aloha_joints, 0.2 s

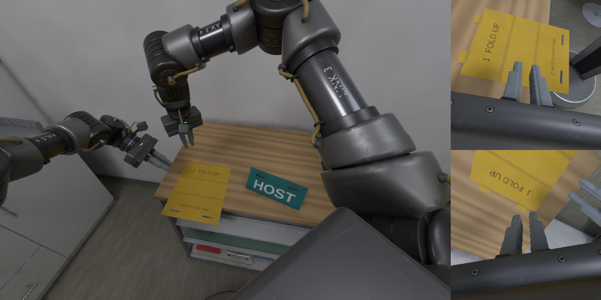R joints 126 13 -126 95 -65 27 -11, 565 -170 177, 9 -8 -99, 3 100 -8, 12. L joints 97 -4 -127 47 -15 77 57, 569 -80 111, -53 -58 -62, -73 68 0, 12. Torso joints 636. Base. Head -32 42. Camera 121 -45 539, 63 -39 -67, -53 -85 0
[1.699, -0.074, -2.218, 0.827, -0.269, 1.335, 1.003, 0.11, 2.203, 0.230, -2.196, 1.661, -1.130, 0.465, -0.201, 0.11, 0.636, 0.000, 0.000, 0.000, -0.557, 0.728]

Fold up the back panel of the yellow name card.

[1.675, -0.082, -2.228, 0.807, -0.260, 1.337, 0.993, 0.00, 2.150, 0.269, -2.192, 1.636, -1.160, 0.396, 0.223, 0.00, 0.636, 0.000, 0.000, 0.000, -0.555, 0.729]
